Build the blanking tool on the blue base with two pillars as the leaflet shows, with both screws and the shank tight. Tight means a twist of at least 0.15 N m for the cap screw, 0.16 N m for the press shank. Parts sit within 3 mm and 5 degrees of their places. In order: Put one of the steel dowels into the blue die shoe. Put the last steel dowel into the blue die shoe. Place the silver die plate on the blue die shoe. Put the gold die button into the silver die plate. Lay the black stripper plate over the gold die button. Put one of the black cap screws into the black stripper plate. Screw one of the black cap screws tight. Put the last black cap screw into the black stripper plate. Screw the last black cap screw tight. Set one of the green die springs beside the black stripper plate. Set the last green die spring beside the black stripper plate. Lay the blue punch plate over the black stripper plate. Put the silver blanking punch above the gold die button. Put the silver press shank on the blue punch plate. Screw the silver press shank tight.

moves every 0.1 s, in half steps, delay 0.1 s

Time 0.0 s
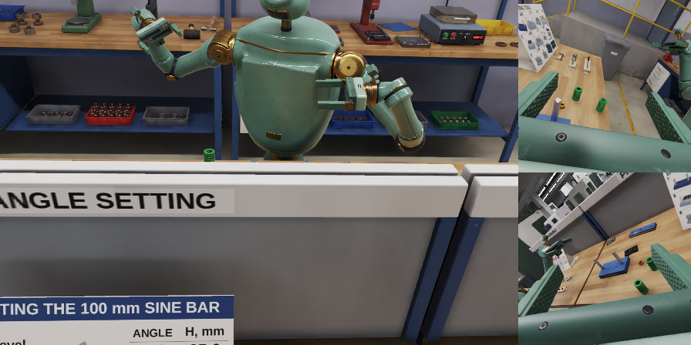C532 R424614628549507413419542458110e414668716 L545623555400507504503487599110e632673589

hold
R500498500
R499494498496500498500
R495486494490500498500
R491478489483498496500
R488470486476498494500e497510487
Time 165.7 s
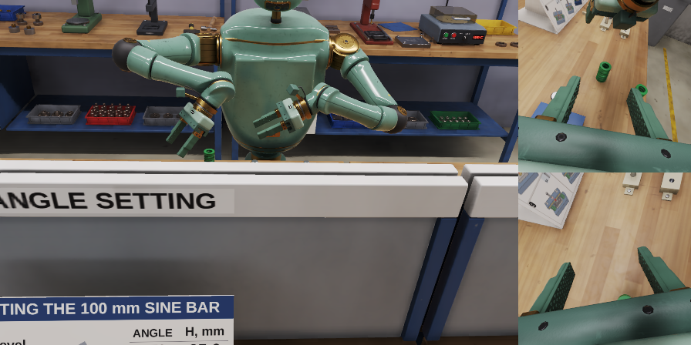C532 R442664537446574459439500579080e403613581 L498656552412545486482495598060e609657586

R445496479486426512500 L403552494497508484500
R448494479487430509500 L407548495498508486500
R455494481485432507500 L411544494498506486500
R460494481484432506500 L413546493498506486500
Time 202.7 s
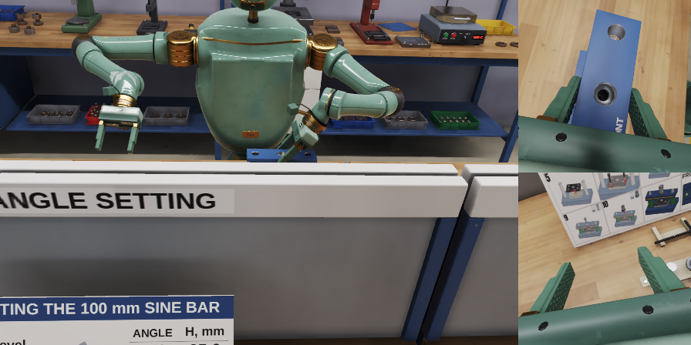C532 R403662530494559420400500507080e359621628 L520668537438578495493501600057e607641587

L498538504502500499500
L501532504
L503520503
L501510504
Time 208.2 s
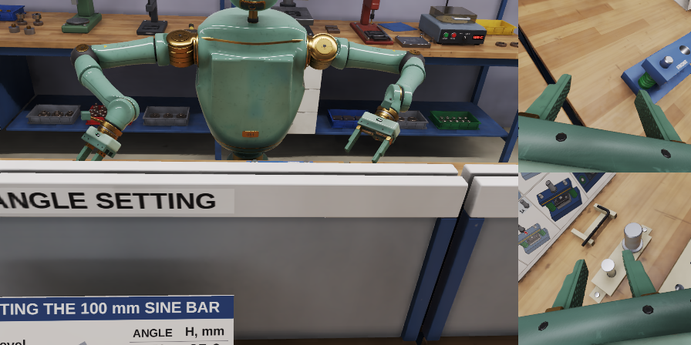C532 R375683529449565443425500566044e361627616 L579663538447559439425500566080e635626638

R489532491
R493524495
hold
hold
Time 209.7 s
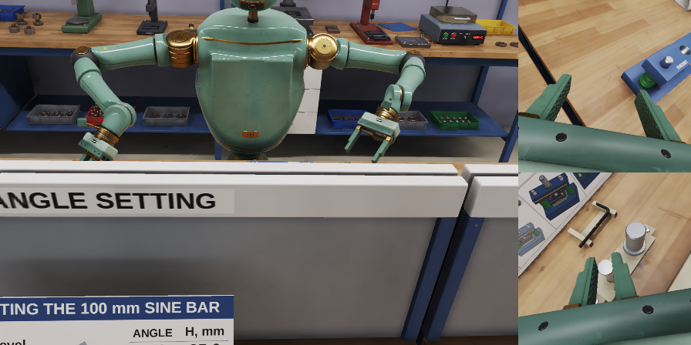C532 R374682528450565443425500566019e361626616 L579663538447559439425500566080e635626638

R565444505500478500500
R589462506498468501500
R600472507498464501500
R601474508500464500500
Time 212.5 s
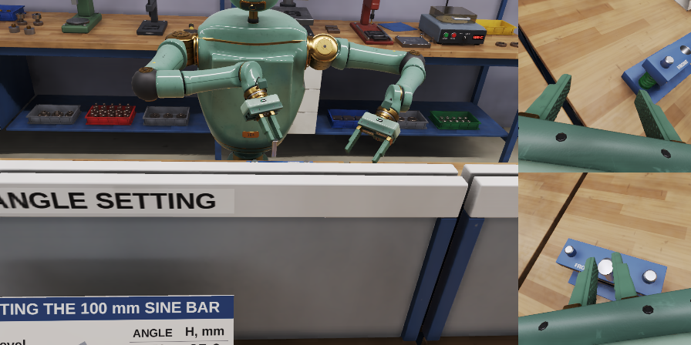C532 R519657542542565436417500445019e425625560 L579663538447559439425500566080e635627638

hold
hold
R507502486
R516504473
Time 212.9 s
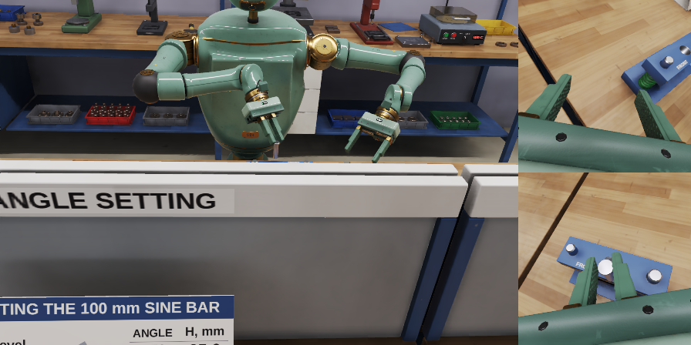C532 R519658542543564436417500445019e426625560 L579663538447559439425500566080e635627638

R518502472
R515502477
R508506488
R503510497
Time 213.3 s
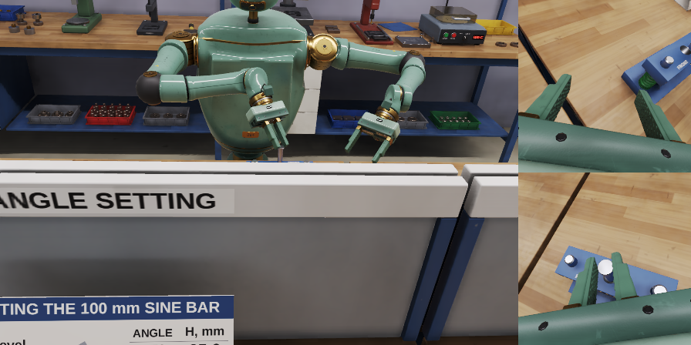C532 R522659536542564436417500445019e428627559 L579663538447559439425500566080e635627638

R500512500
R498516501
R498528501
R500540503
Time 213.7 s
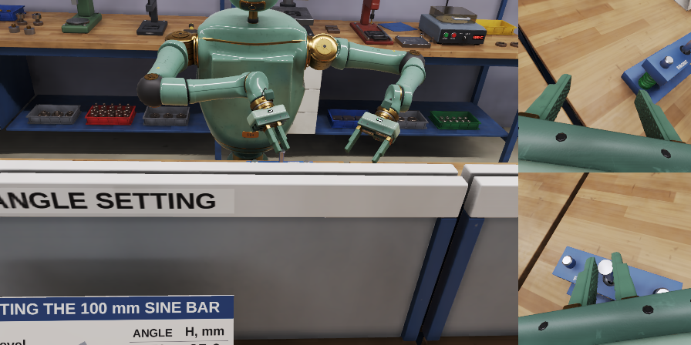C532 R523662536542564436417500445019e428629560 L579663538447559439425500566080e635626638

R500546503
R498544501
R498526501
hold
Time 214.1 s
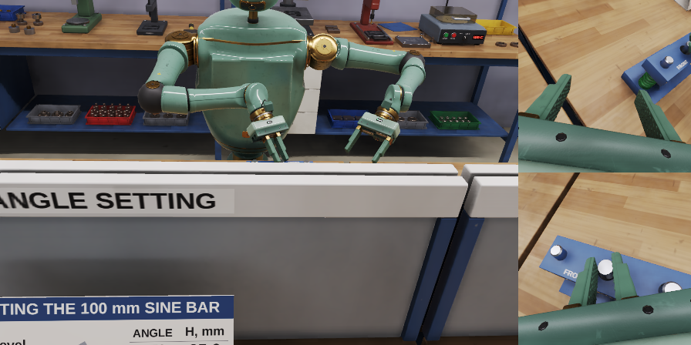C532 R523672536542564436417500445019e428635561 L579663538447559439425500566080e635627638

R500500503
hold
R500500500500500500510
hold
hold
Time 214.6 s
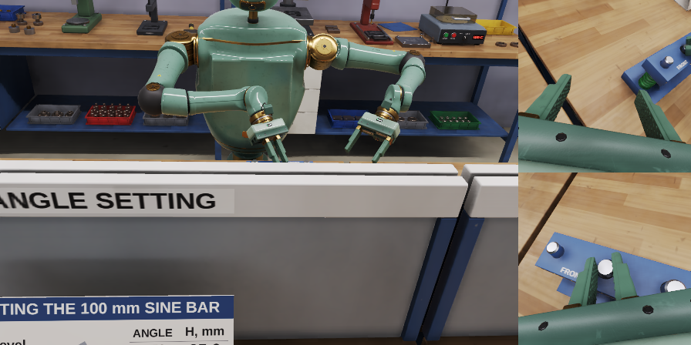C532 R523672536542564436417500445029e428635561 L579663538447559439425500566080e635627638

hold
R500496503
R495488507
R489476512
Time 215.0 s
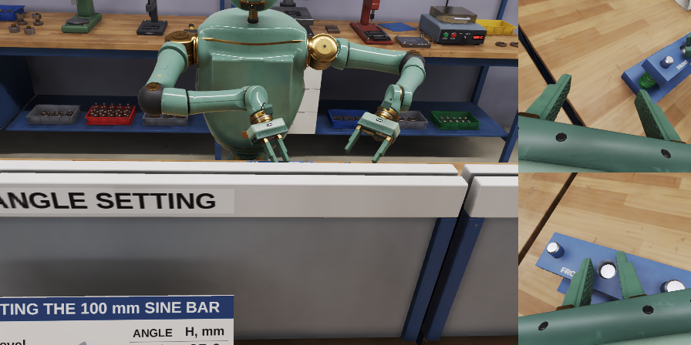C532 R522671537542564436417500445029e428635561 L579663538447559439425500566080e635627638

R470464515503508503500
R450458516507516505500
R434472509510526505500
R421492496512534505500
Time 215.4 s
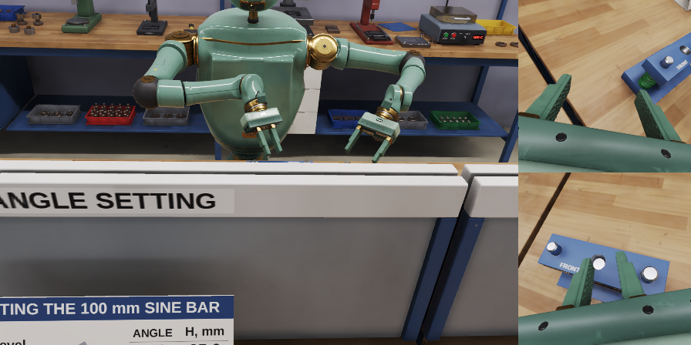C532 R513664539534568435411500454029e423628560 L579663538446559439425500566080e635626638

R417504492514536507500
R417506492514536507506
R415504493515538505500
R415504493517538504512
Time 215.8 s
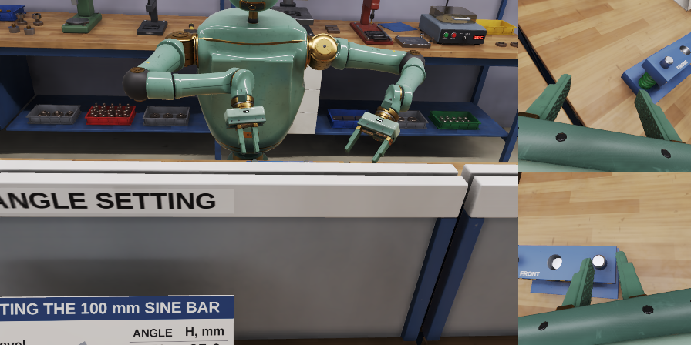C532 R495665538514575436402500479035e416623562 L579663538446559439425500566080e635627638

R415504493515538503500
R415504493515538503505
R417504495516538500500
R418504496516538500506
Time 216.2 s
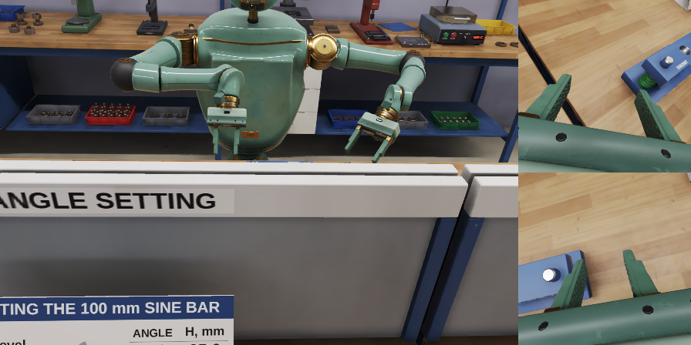C532 R477666536497582443400501507046e407617565 L579663538446559439425500566080e635627638

R418504496516538500500
R418504496516538497500
R421504496515538495500
R419502498515538495500e455498528
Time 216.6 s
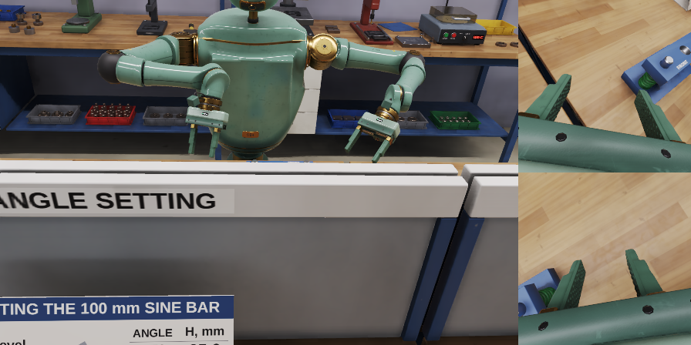C532 R460667535485588456406501534052e397614570 L579663538446559439425500566080e635627638

R421502496515536495500
R421504496513536494500
R424504497512536492500
R424502497513536491500
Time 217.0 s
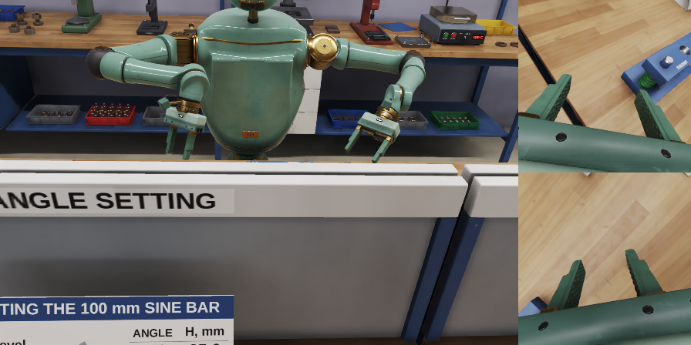C532 R443668535479593470419500558052e387614577 L579663538446559439425500566080e635626638

R425502498513536491500
R425502498511536491500
R426502497509536489500
R426502497509536489500
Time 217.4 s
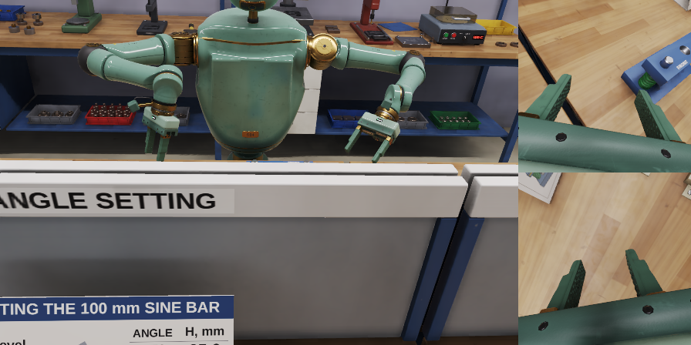C532 R427669534480597484437500578052e379615585 L579663538446559439425500566080e635626638

R425502495508536488500
R427502494508536488500
R428502496505536488500
R428502496505536488500
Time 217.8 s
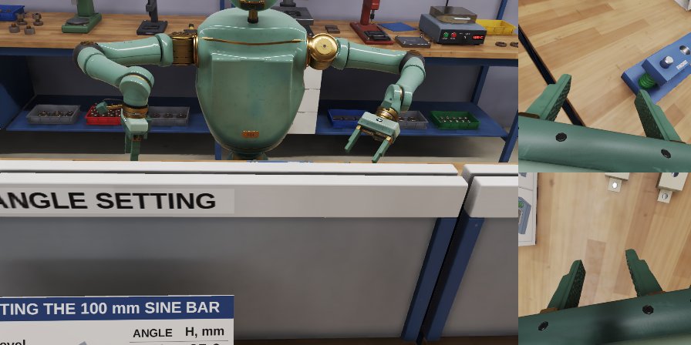C532 R411669533487599494460500592052e373616592 L579663538446559439425500566080e635626638

R422504495504538486500
R418504493504536486500
R410508493502530487500
R401512492501524492500
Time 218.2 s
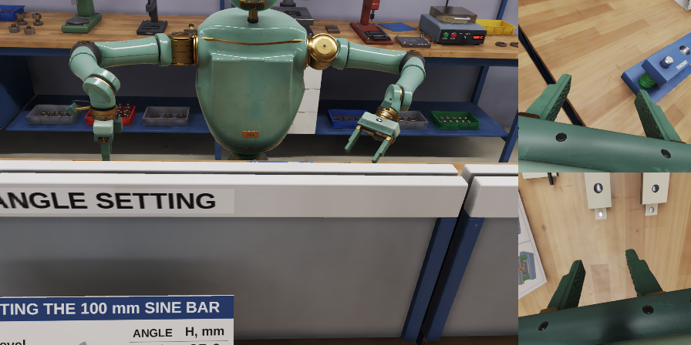C532 R393670531497600500486500599052e368618599 L579663538447559439425500566080e635626638

R397516493500516494500
R397520493500508497500
R397524493
R403526494
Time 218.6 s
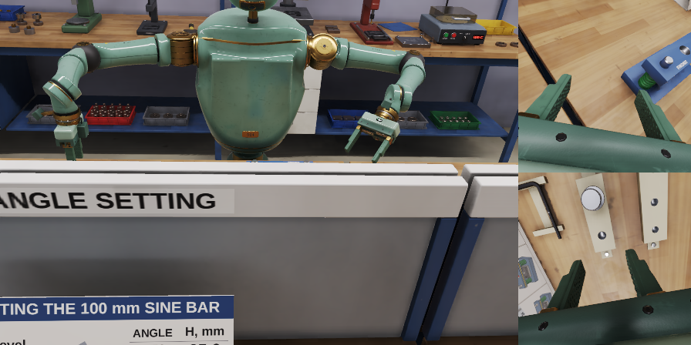C532 R370675529500600501494499600052e367620601 L579663538447559439425500566080e635626638

R426530497
R453532498
R477522498
hold
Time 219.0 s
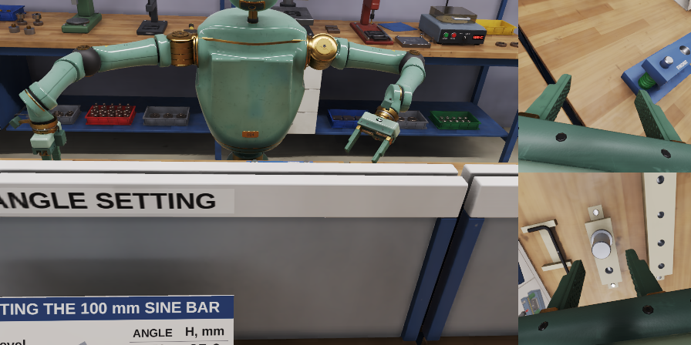C532 R359681529500600500494500600052e367623600 L579663538447559439425500566080e635626638

hold
hold
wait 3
R503498500
hold
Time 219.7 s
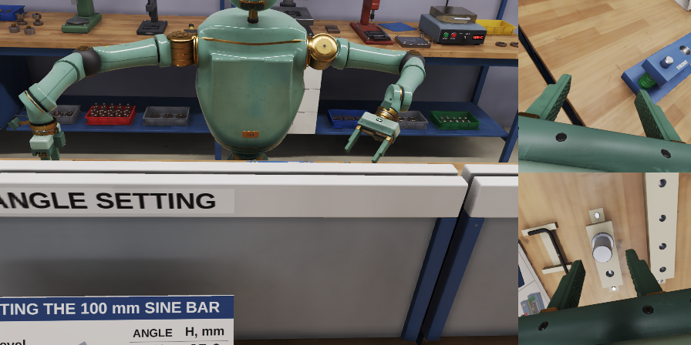C532 R359681529500600500493500600052e367623601 L579663538447559439425500566080e635626638

hold
R500500500
hold
R499510498
R499528496500502500500e505502493
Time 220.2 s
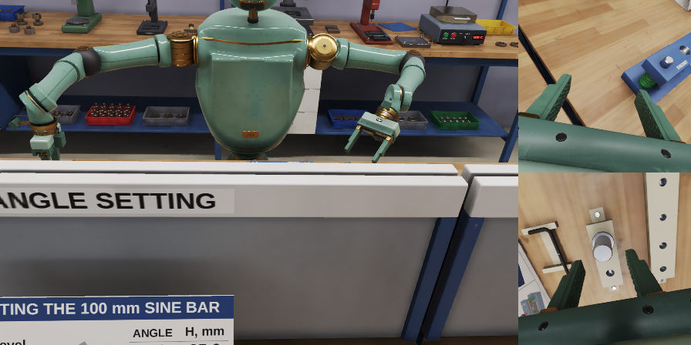C532 R359682528500600500493500600052e368623600 L579663538447559439425500566080e635626638

R500540497
R500542497
R500540500
R500534500499500498500
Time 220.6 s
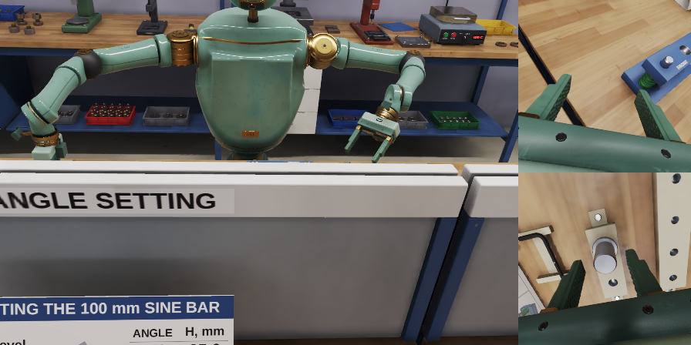C532 R359691528500600500494500600052e369625598 L579663538447559439425500566080e635626638

R501524502
R501510502
hold
hold
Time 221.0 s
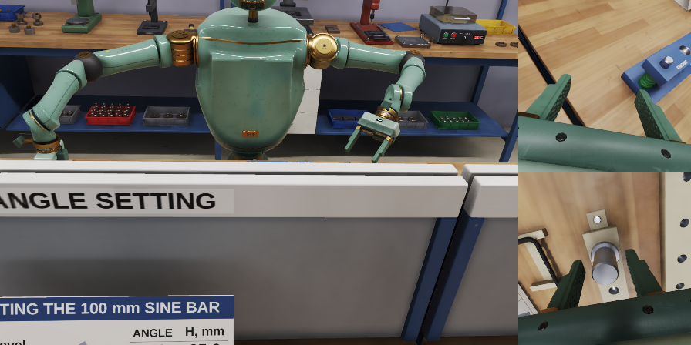C532 R359694528500600500494500600052e369626598 L579663538447559439425500566080e635626638

R498500501500500500460
R498500501500500500460
R500498500500500500469
hold
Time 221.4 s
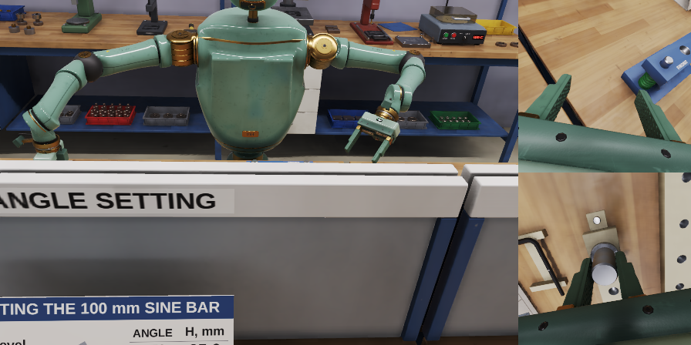C532 R359694528500600500494500600028e369626598 L579663538447559439425500566080e635626638

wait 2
R500480500
R504460502500498500500
R520442504500490500500
R535434507500482500500
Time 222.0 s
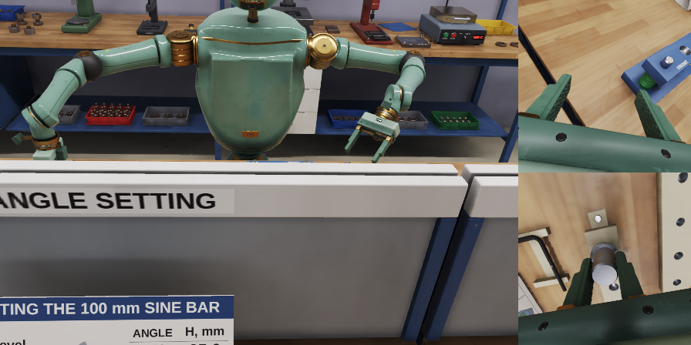C532 R359689528500600500493500600028e368624600 L579663538447559439425500566080e635626638

R559448510500468500500
R578470512500458500500
R587480513500454500500
R588482514502454499500
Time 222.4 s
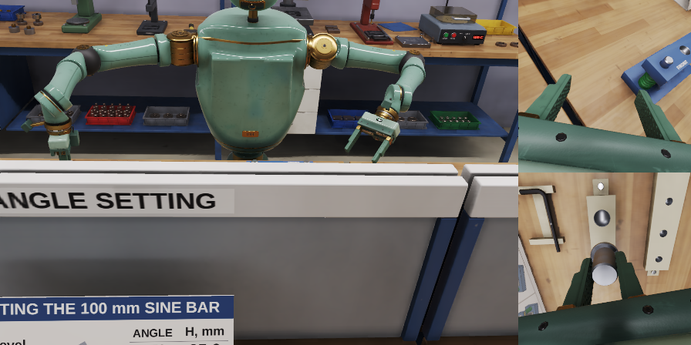C532 R373680530500600499468501595028e367622602 L579663538447559439425500566080e635626638

R588482514502454499500e503490492
R587484513502454499500
R590484513500454500500
R590482513500454500500
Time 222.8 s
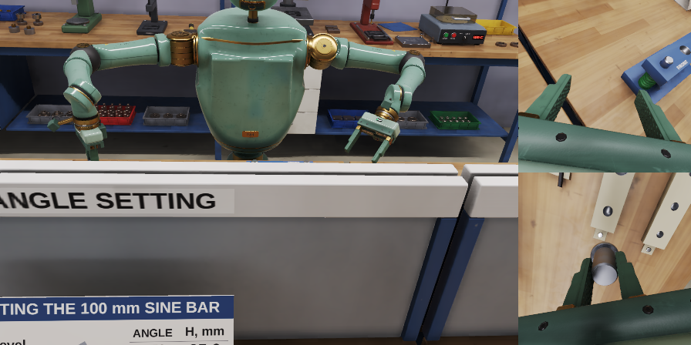C532 R392677532500600500438500578028e368621600 L579663538447559439425500566080e635626638

R587482513502454499500
R587482513502454499500
R588482514500452500500
R587482515500454500500
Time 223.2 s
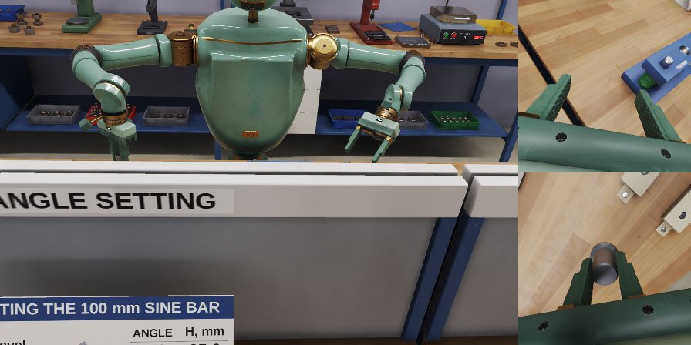C532 R411673535500600500415500553028e371620594 L579663538447559439425500566080e635626638

R585484514500456500500
R586484511500454500500e533490456
R587482513502454499500e536486456
R585482514500456500500
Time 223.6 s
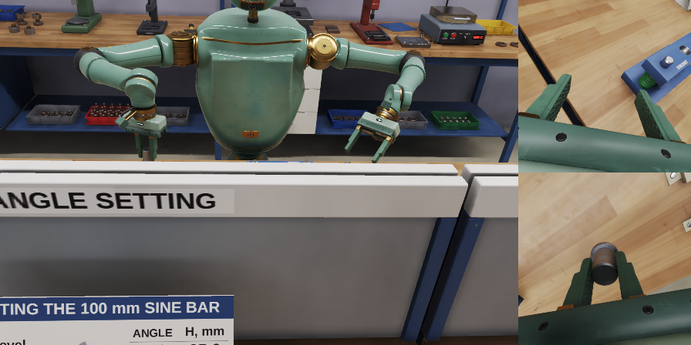C532 R430670538500600500402500520028e378618585 L579663538447559439425500566080e635627638

R584482512500456500500
R584482512500454500500
R587482513500454500500
R588482514500454500500
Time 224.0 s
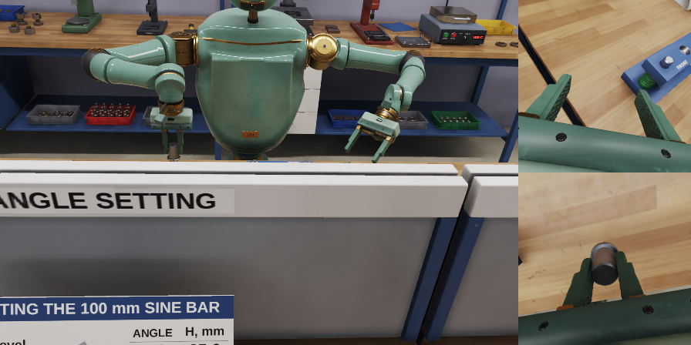C532 R448667540499600500401499486028e388617576 L579663538447559439425500566080e635627638

R585482514500456500500
R584482512500456500500
R584484512500454500500
R587482513500454500500
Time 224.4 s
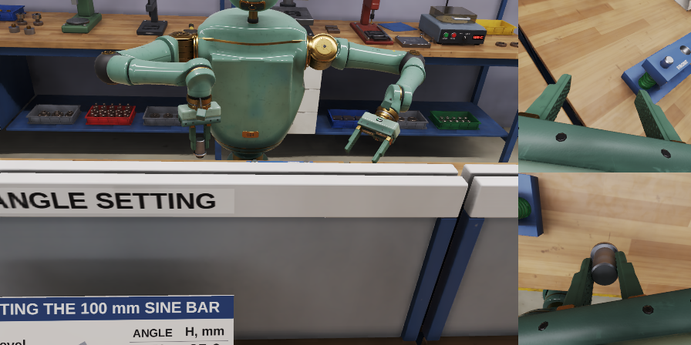C532 R467663543499600500411499453028e402616567 L579663538447559439425500566080e635627638

R588482514502454499500
R587482513500456500500
R588484511500456500500
R593484507500456500500
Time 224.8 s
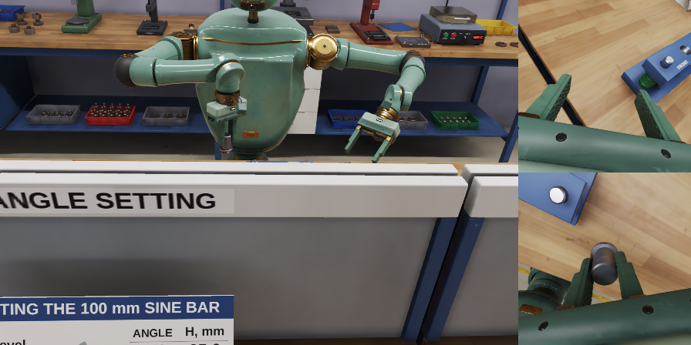C532 R486660546499600500433499426028e420615561 L579663538447559439425500566080e635627638

R600488497499462498500
R606490486499470498500
R602498471499482498500
R594508462
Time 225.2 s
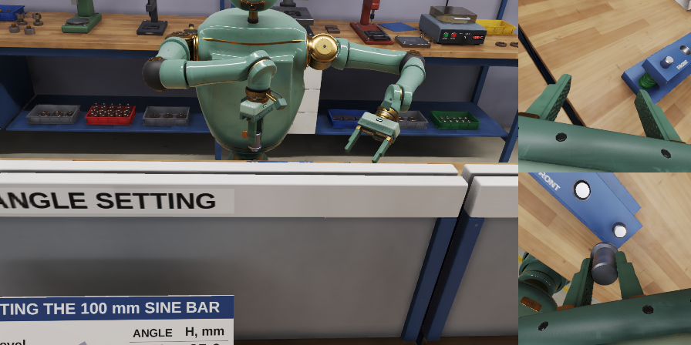C532 R508658544499600501454500411028e442616559 L579663538447559439425500566080e635627638

R569524467
R538534480
R515522490499500498500
R502506496
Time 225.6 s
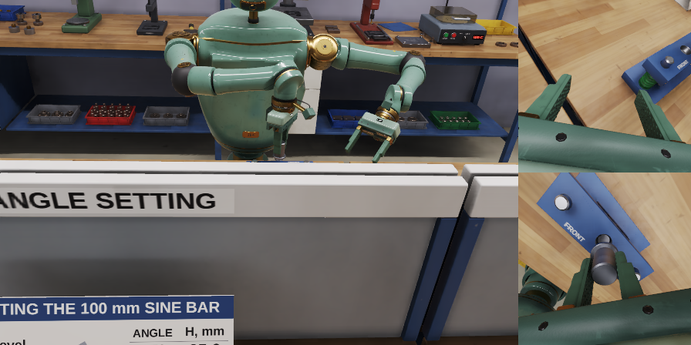C532 R521664538499600500456500410028e454620561 L579663538447559439425500566080e635627638

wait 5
R498498501
hold
hold
hold
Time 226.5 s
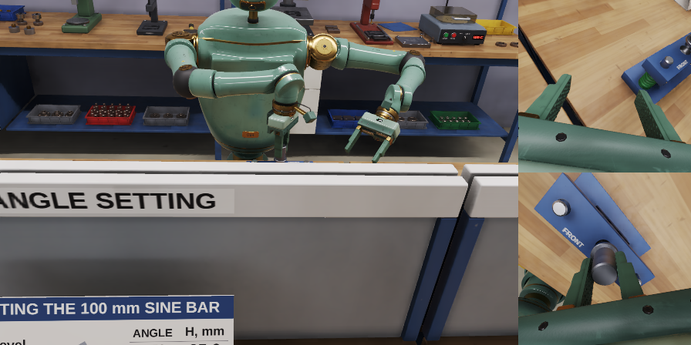C532 R521664538500600500456500410028e454621561 L579663538447559439425500566080e635627638

R501502502
R503508503
R503512503
R501514502
R500510500
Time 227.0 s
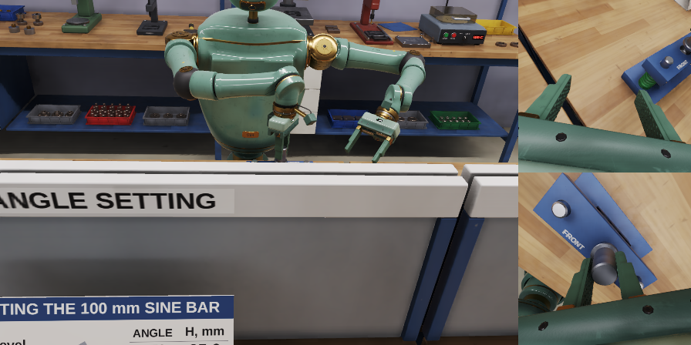C532 R522667538500600500456500410028e454623561 L579663538447559439425500566080e635627638

R498504501
R498500501
hold
hold
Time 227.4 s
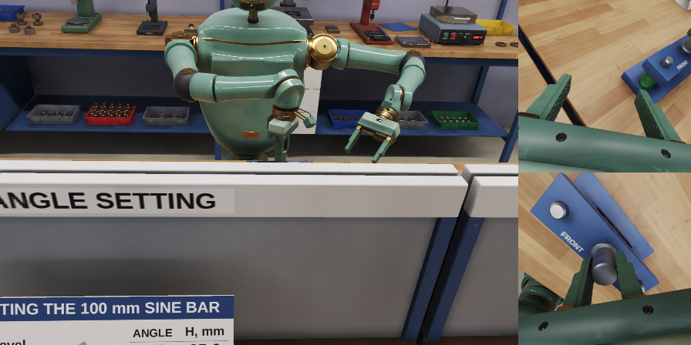C532 R522668538500600501456501410028e454623561 L579663538447559439425500566080e635626638

R498502501499548498500
R498502501499596498500
R498502501497614500500
R498502501497614500500
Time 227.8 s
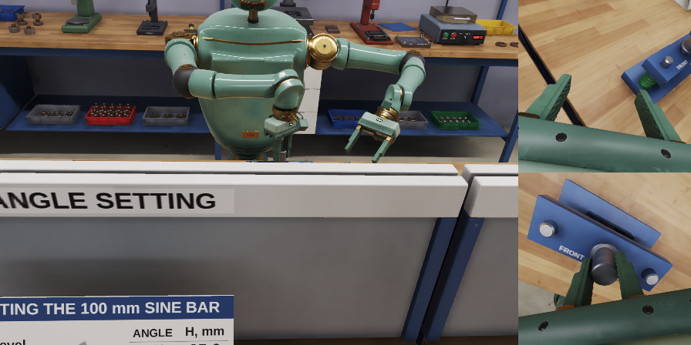C532 R522668538500600501415501447028e453619561 L579663538447559439425500566080e635627638

R498502501497616500500
R498502501497616500500
R498502501497618500500
R497502500498618501500
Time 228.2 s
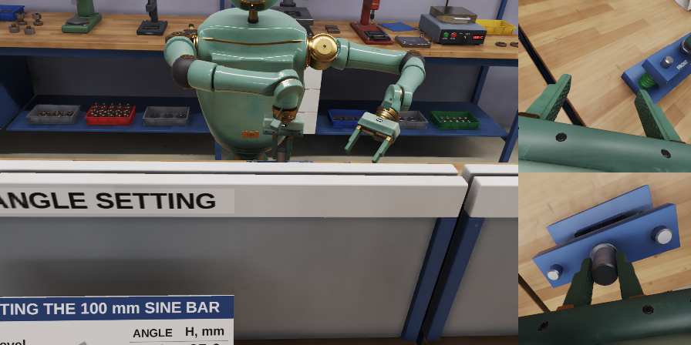C532 R522668538501600501405500531028e453612561 L579663538447559439425500566080e635627638

R496502501498614501500e506460508
R496502501498616501500
R496502501498616501500
R496502501498616501500
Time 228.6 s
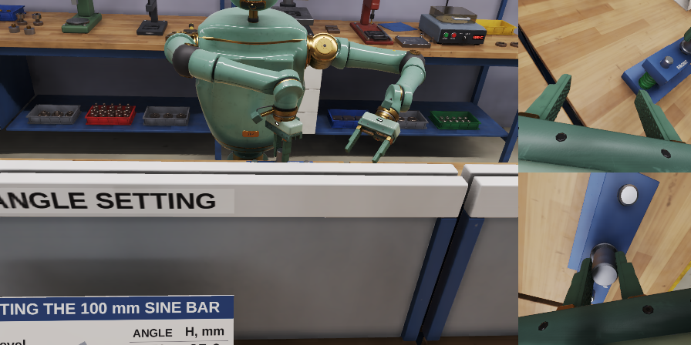C532 R522668538501600501461499592028e454604563 L579663538447559439425500566080e635626638

R496502501498616501500e512458514
R496502501498616501500
R496502501498616501500e506480508
R496502501497618503500e505494503
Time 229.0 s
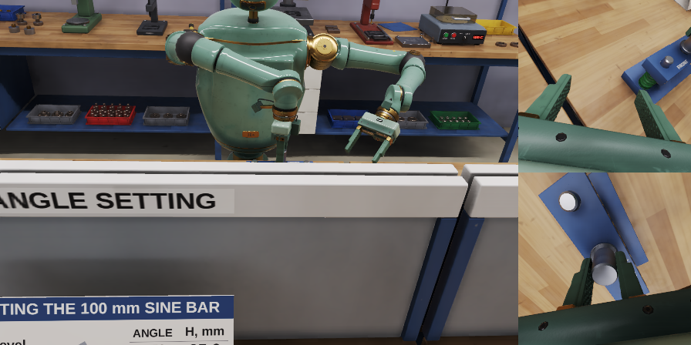C532 R522668538501600501545498589028e456597565 L579663538446559439425500566080e635626638

R496502501497618503500e503496503
R496500501498616501500e503498500
R494500500498616501500e503498500
R496500501497614503500e501498502
